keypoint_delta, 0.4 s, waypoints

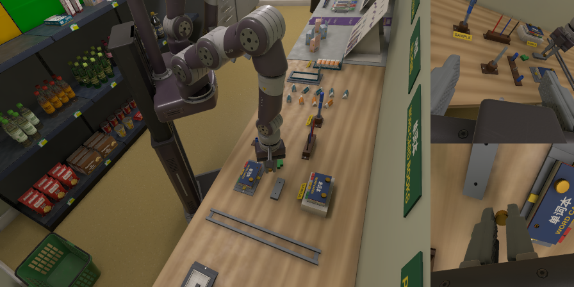R 73 743 576, -1 100 1, -100 -1 -4, 15. L 23 555 1073, 59 29 -75, -68 -33 -66, 94. Base. Camera 813, -12 71 70, 98 17 0

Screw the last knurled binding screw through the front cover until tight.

R473500526492500509505500492 L500500500500500500500500500 B500500500
